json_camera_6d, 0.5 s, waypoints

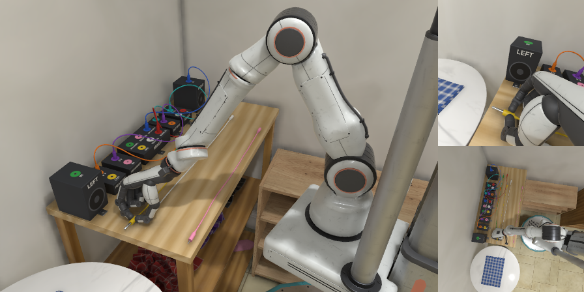R -255 225 1075, -19 97 18, -91 -24 33, 0, tips 25 51 155, 26 78 157, 9 64 88, -14 62 79, -32 60 72. Base. Camera 1620, 1 -84 -55
{"arm": {"position": [-0.255, 0.225, 1.075], "rotation": [-0.359, 0.101, -0.928, -0.914, -0.239, 0.327], "gripper": 0.000, "thumb": [0.025, 0.051, 0.155], "index": [0.026, 0.078, 0.157], "middle": [0.009, 0.064, 0.088], "ring": [-0.014, 0.062, 0.079], "little": [-0.032, 0.060, 0.072]}, "base": [0.000, 0.000, 0.000]}

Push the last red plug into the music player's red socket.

{"arm": {"position": [-0.254, 0.225, 1.076], "rotation": [-0.359, 0.101, -0.928, -0.914, -0.238, 0.328], "gripper": 0.008, "thumb": [0.025, 0.044, 0.155], "index": [0.025, 0.087, 0.157], "middle": [0.009, 0.064, 0.091], "ring": [-0.014, 0.060, 0.080], "little": [-0.032, 0.060, 0.073]}, "base": [0.000, 0.000, 0.000]}
